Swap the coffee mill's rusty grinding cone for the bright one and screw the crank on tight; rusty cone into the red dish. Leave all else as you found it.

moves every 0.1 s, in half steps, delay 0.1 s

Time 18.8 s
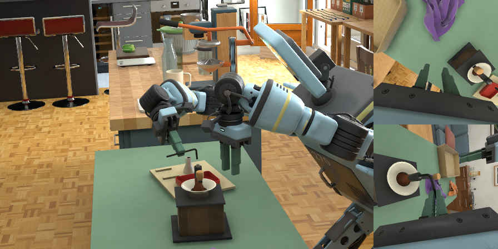C518 R483657667536555425512417445004e508647766 L515655622500600500446500584030e587632614

R471552614554522462500 L452506603500528500500e450496553
R472554617557524464500 L452506603500528500500e447496561
R472552617559524468500 L455506603500526500500e448494566
R470552616560526471500 L455506603500526500500
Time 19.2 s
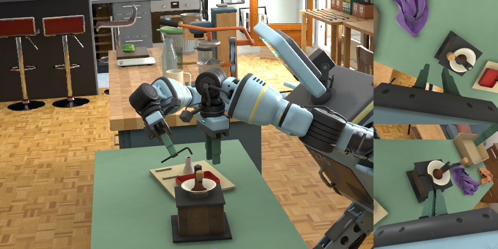C518 R477669692543571444481446418004e506646775 L505656645500600500464500593030e576630626

R470552616560530474500 L454504600500526500500
R469552617559532478500 L457508592500524500500
R469552617560532484500 L472518561500516500500
R470550616561532487500e498502506 L489526526
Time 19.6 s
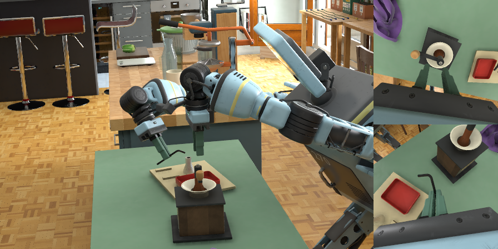C518 R470680717547582467454491412004e506646780 L495658665501600500482500598030e565630643

R471550614561534489500e500502507 L498518503502502501500
R469548613561534494500e499506504 L498506499
R470546609557532499500
R471544600555532502500
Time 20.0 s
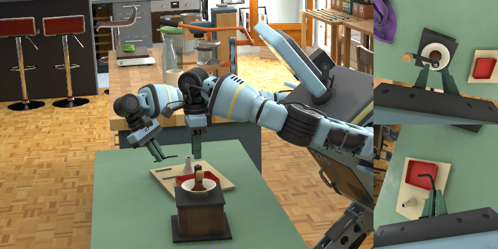C518 R464690743549587493434532432004e505647782 L495661667500600500484500599030e564632644

R475544598553530505500e497506505
R477546599550530508500e497504515
R486546578537522506500
R504546542518510503500
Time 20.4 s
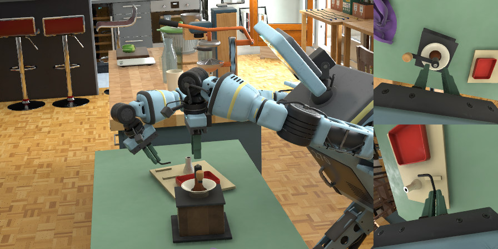C518 R459700764547587516420549465004e505649784 L495661667500600500484500599030e564632644

R511532515506502502500
hold
R501500498
hold
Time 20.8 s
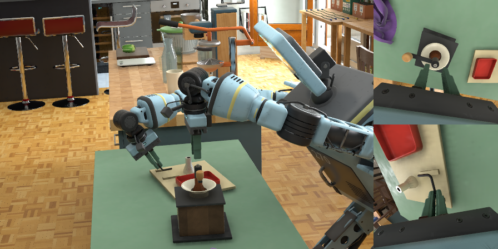C518 R461706768546586519419550470004e504650790 L495661667500600500484500599030e564632644

hold
hold
R506508502 L502508501499516502486
R510518502 L502518501499534502500
R514526505 L503526500500542500500
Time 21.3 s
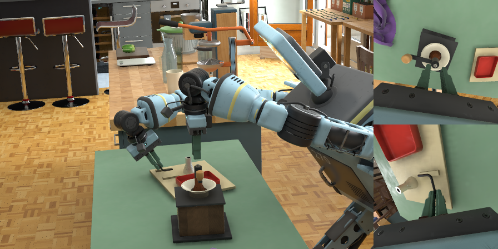C518 R461707768546587519419550469004e504650791 L495662667500600500493500600017e564632644

R514528508 L501528498500542500500
R511520505 L501524498500526500500
R506510502 L500518500
L500512500
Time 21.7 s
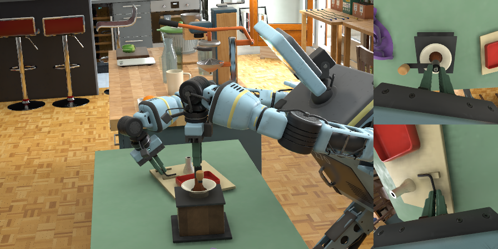C518 R464712769546587519419550469004e504651795 L495667667500600500516500599016e564636640

R500502500 L500510500500500500500
hold
hold
R500500500500500500510 L500502500
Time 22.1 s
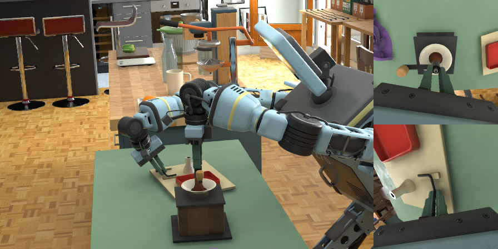C518 R464712769546587519419550469004e504651796 L495669667500600500517500599016e564637640

R500500500500500500509 L502500501500500500484
L502498501
hold
hold
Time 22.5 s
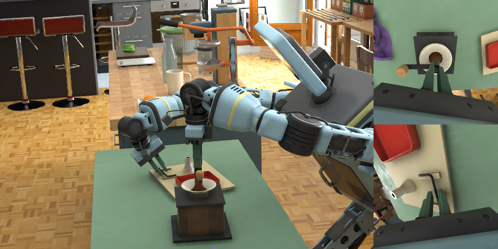C518 R464712769546586519419550469013e504651796 L495669667500600500517500599009e564637639

L499498502500492500500e502492504
Re501494498 L499498502500450500500e502490504
L499498502500406500500
R498498499 L499498502500388500500
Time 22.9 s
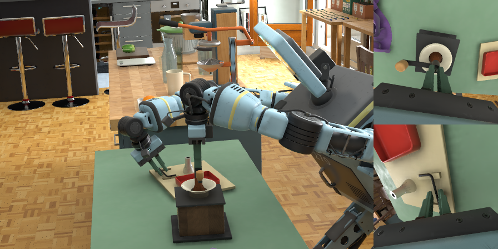C518 R464712769546587519419550469013e504651796 L495669667500600500491500600009e564636640

R494490498 L499498502500384500500e502490504
R485472494 L499498502501384498500
R478456489497496500527 L499498502501384498500
R483452483486476500500 L500498500500382500500e503490502
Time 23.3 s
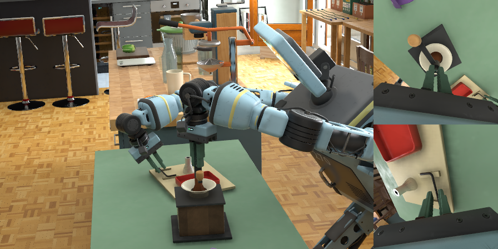C518 R462708768546587519419550469014e504650793 L495669667501600500418501557009e564635640

R494454477470454498500 L499498502500382500500
R508460474457430499500 L499498502500384500500
R518466471448414500500e510464549 L499498502500384500500e503492502
R523470470447406502500e512466552 L499498502500384500500
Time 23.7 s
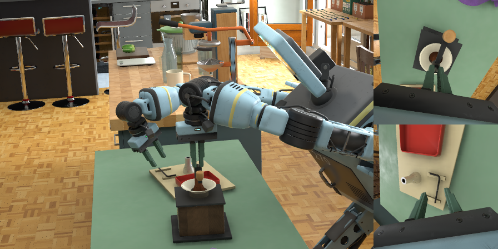C518 R462698762540591514441537428040e505646793 L495669667501600500404501472009e565634641

R525470468449404503500 L499498502500384500500
R522470469452402505500 L499500502500382500500e503490502
R522472469455400508500 L499500502500382500500
R523470470459400510500 L499500502500384500500
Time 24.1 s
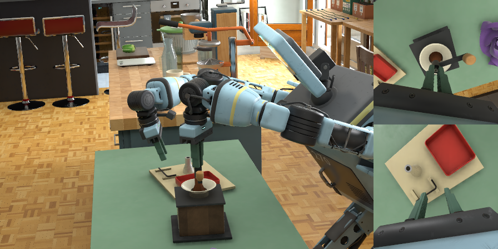C518 R467691754527596503518498402040e508640805 L495668667501600500471500404009e566631641

R522470469461400514500e510492531 L499500502502384501500e504486501
R522470469464398516500e511492530 L499500502502382501500
R523470470467398519500e507496525 L499500502500382500500
R522472469472398522500e507498522 L499500502501384498500
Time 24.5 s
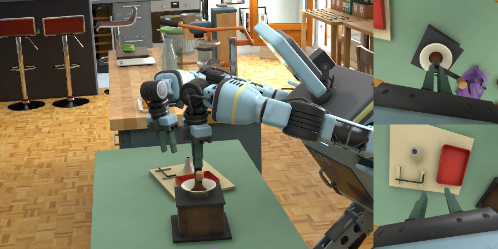C518 R472685748517598495576483437040e509639811 L495668667500600500546500411009e567629641

R522470469476396524500e506498516 L500500503500384500500
R522470469477396526500e506500516 L499500502500384500500
R522468469479398529500e504502515 L499500502500384500500
R522468469484398533500e505498513 L499500502502382501500
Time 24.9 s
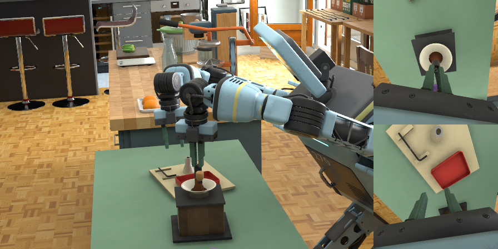C518 R477678741505599485599497512040e511639815 L495668667500600500598500479009e567627642

R522470469489398534500e504496508 L499500502502382501500
R522468469492398536500e502498504 L499500502500384500500
R522468469492398539500e500500503 L499500502501392498500
R522468469496398541500e502498504 L499500502500432500500
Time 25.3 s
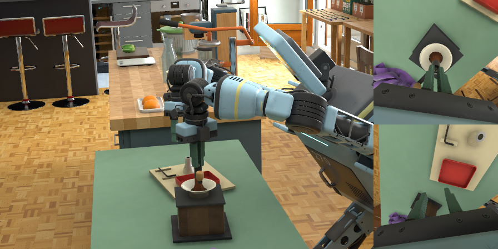C518 R482671734493597476560523577040e512638816 L495668667500600500579500562009e568624643

R522468469501400544500e502496501 L499500502500476500510
R523468470504402547500e501494496 L499500502502496501509
R523468470507402549500e501494496
R522468469510404551500e500492493
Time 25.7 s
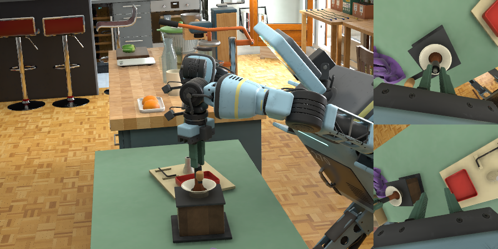C518 R486664728481593467482529594040e512637817 L495668667500600500564500577018e569623644

R522468469513408551500e500492493
R517474475512426542500e502490494 L500500500
R513482482510448531500
R507490490506472516500
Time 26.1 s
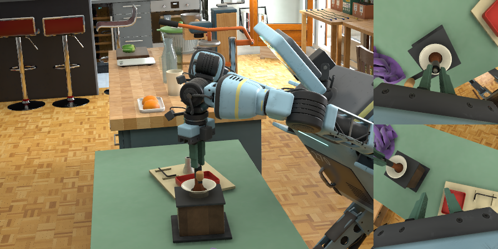C518 R491657722471587461425505566040e512636815 L495668667500600500564500576018e569623644

hold
hold
L500500500498550499512
L500500500499598502500
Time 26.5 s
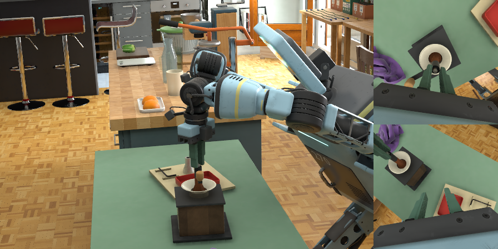C518 R491656721470587460420500559040e512635815 L495668667500600500568500573018e569623644

L500502500500616500500
L501500498500616500500e497512493
L500500500500616500500
L500500500499618502500
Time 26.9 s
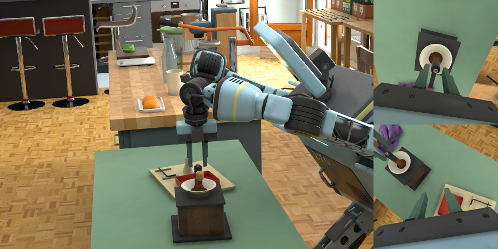C518 R491657721471587460420500560040e512635815 L495668667500600501600500496030e568626642

L500502500499618502500e496510495
L500500500500616500500
L500500500500616500500e494508501
L500500500500616500500
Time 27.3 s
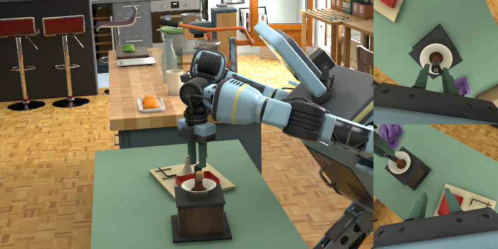C518 R491657721471587460420500560040e512635815 L495668667500600501560501420030e567629641

L500500500499616502500
L500500500499618502500e496506499
L500500500497618500500
L500498500497616500500
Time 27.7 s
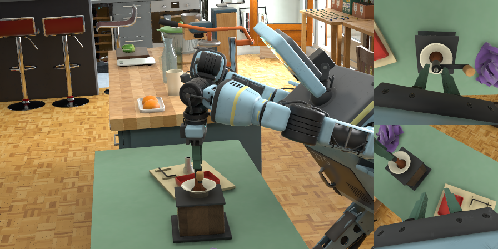C518 R491657721471587460420500560040e512635815 L495668667500600500476500403030e566631641

L500502500500616500500e496508499
L500502500500616500500
L500500500500616500500
L500500500500618500500e497504500
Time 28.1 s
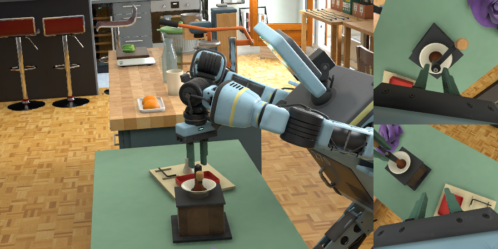C518 R491656721471587460420500560040e512635815 L495668667500600500410500456030e565633641

L500500500499618502500
L500500500499616502500
L500500500500616500500e496504502
L500500500500618500500
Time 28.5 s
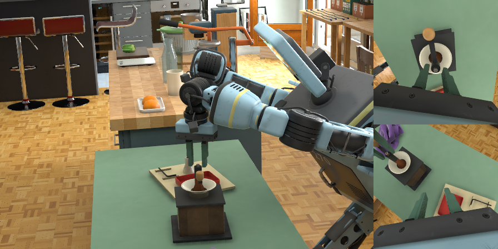C518 R491657721471587460420500560040e512635815 L495668667500600500409500542030e565635640

L500498500499618502500
L500500500499616502500e500504497
L500500500499616502500
L500500500500608500470
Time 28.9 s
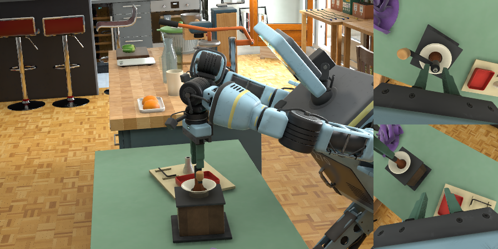C518 R491656721471587460420500560040e512635815 L495668667500600500475500597030e564636640

L498502499500568500500
L498500499500524500500
hold
L500500500500492500500e502492501
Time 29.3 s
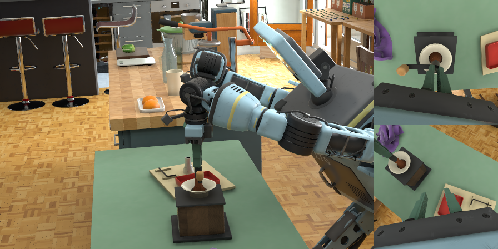C518 R491657721471587460420500560040e512635815 L495668667500600500516500599009e564637640

L500500500500450500500e509478501
L500500500500406500500
L500500500500386500500e503486502
L502500501500382500500
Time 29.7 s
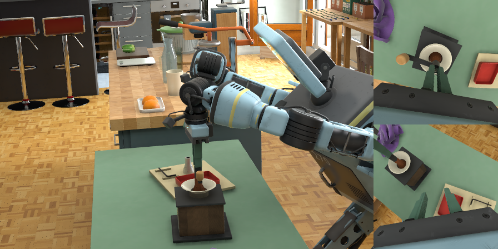C518 R491657721471587460420500560040e512635815 L495668667500600500469500595009e565634640

L500500503501380498500e502492504
L500500503501382498500
L500500503501382498500e501490506
L500500503500382500500
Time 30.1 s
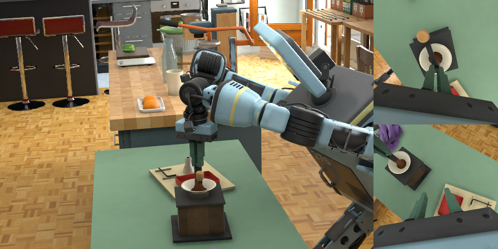C518 R491657721471587460420500560040e512635815 L495668667500600500406500535009e565632641

L500500503500382500500
L500500503500382500500e502490504
L500500503503382500500
L499500502503382500500e504486505
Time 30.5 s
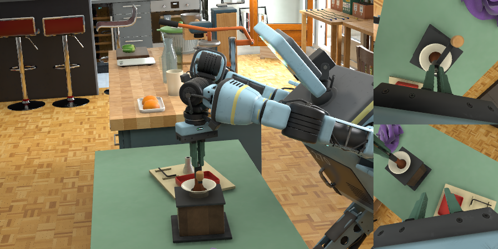C518 R491657721471587460420500560040e512635815 L495668667500600499414500449009e566630641

L498500503501386498500
L498500503500390500500
L499500502500388500500
L499500502502384501500
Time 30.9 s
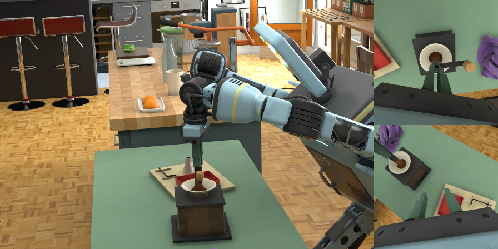C518 R491656721471587460420500560040e512635815 L495668667501600500482500402009e567628642

L499500502502382501500
L499500502500382500500e504488505
L499500502500382500500
L499500502500380500500
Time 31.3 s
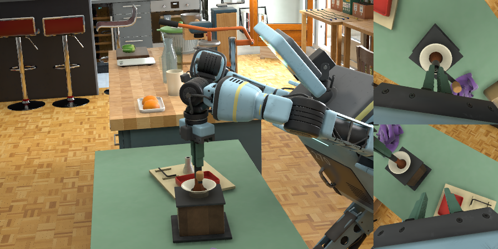C518 R491656721471587460420500560040e512635815 L495668667500600500566500424009e567626642

L499500502502380501500e504486505
L499500502502382501500
L499500502500382500500e506484509
L499500502501382498500
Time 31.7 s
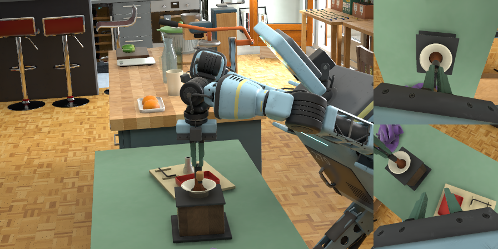C518 R491657721471587460420500560040e512635815 L495668667500600500600500504009e568624643

L499500502501382498500e505488511
L499500502500384500500
L499500502500422500500
L500500503500468500510
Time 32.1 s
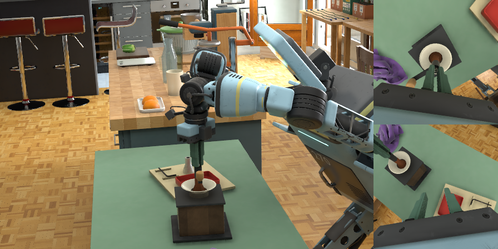C518 R491657721471587460420500560040e512635815 L495668667500600500563500578009e569621646

hold
L500500500
hold
hold
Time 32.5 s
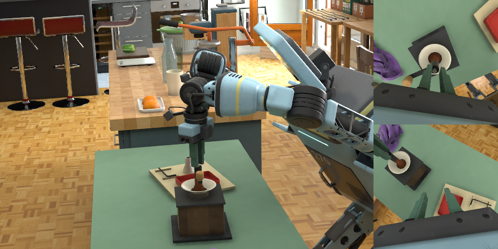C518 R491657721471587460420500560040e512635815 L495668667500600500557500582019e569621646

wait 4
L501500498
hold
L501500498
hold
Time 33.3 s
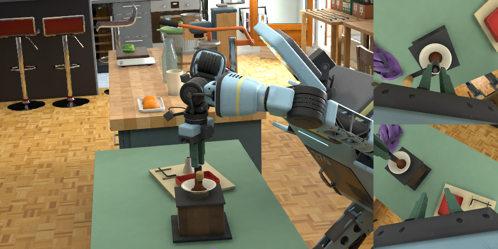C518 R491657721471587460420500560040e512635815 L495668667500600500557500582019e569621646

hold
L500500500500550500512e501500498
L500500500500600500500
L500500500500616500500
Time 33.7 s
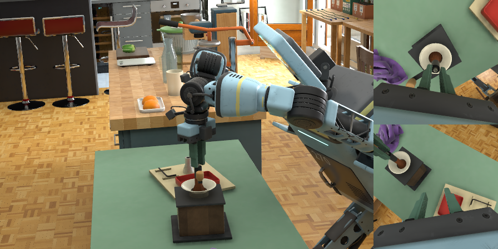C518 R491656721471587460420500560040e512635815 L495668667500600500576500565025e570621645

L500500500500618500500e496514492
L500500500500618500500
L500500500499618502500e497510493
L500500500502618501500
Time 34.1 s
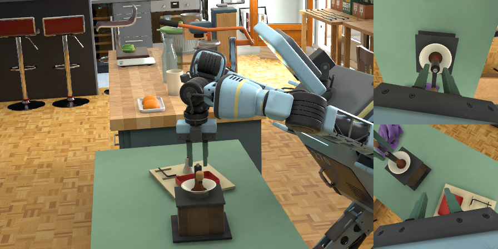C518 R491657721471587460420500560040e512635815 L495668667500600500598500482031e568624643

L500500500500618500500
L498500499500618500500e497510498
L500500500500618500500
L502500501499618502500
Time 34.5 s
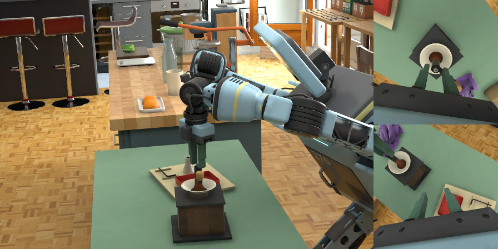C518 R491656721471587460420500560040e512635815 L495668667500600501547500412031e568627642

L500502500499618502500e498508496
L498500499500618500500
L500498500498618499500
L502500501499618502500e495508497
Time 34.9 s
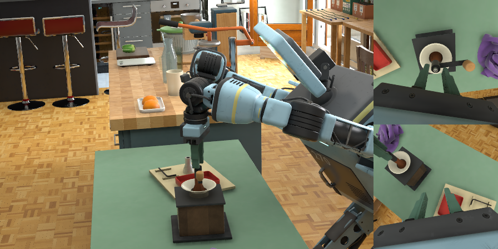C518 R491657721471587460420500560040e512635815 L495668667500600500461501408031e567629641

L499502502499618502500
L500500500500618500500
L500500500500618500500e496508499
L498500499499618502500
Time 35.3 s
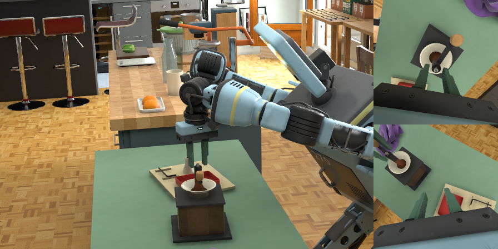C518 R491657721471587460420500560040e512635815 L495668667500600500404500473031e566632641

L500500500499618502500e498502499
L500500500498618499500
L500500500500618500500
L500502500500618500500e500506497
